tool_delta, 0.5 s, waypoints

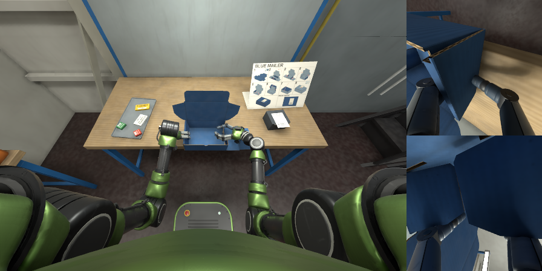R 88 676 455, -95 19 26, -28 -9 -96, 31, tips 0 -24 145, 12 24 146, -12 24 147. L -119 721 436, 42 83 37, -89 45 2, 13, tips 0 4 142, 12 -26 146, -12 -28 147. Base. Head 0 58. Camera 1556, 0 85 53, 100 0 0

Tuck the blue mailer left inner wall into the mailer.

R508501502499498501499t500500500i500499500m500499500 L500495499498500499487t500492496i500510496m500513496 B500500500
